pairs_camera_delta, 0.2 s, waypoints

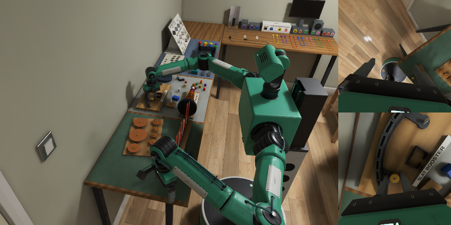R -123 -100 1861, 0 78 62, 92 -24 30, 33. L -20 285 982, -1 78 62, -46 -55 69, 110. Base. Camera 1116, 1 -78 -62

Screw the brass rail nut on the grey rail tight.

R: position x=+0 y=+0 z=+0 rotation rx=+0.0 ry=+0.0 rz=-0.1 grip=-33 | L: position x=+0 y=+0 z=+0 rotation rx=+0.1 ry=+0.0 rz=+0.0 | base forward=+0 left=+0 turn_left=+0.0
